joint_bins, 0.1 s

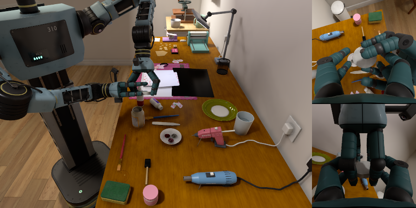R joints 72 -3 -116 96 142 78 -4, 448 203 292, 81 56 17, 42 -76 49, 47, tips 19 -32 131, 19 31 131, -19 32 131, -19 -32 131. L joints -31 118 24 128 97 -38 84, 459 204 281, 38 -34 -86, -82 -55 -15, 62, tips 18 39 131, 19 -39 131, -19 -39 131, -19 39 131. Torso joints 745. Camera 949 -197 711, -57 54 -61, 69 72 -1

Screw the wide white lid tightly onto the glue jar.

128 128 128 128 128 128 128 108 128 128 128 128 128 128 128 128 128 128 128 128 128 128 128 128 128 128 128 141 128 128 128 128 128 128 128 128 128 128 128 128 128
